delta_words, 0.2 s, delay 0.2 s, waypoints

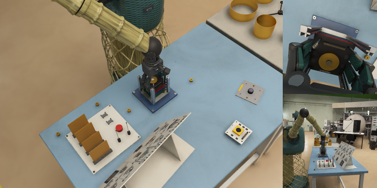R -30 1075 809, 0 100 0, -77 0 -63, 83. Base. Camera 2056, -7 82 57, 100 8 0

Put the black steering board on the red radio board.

R down 9 tipaway 0 close 10 B500500500
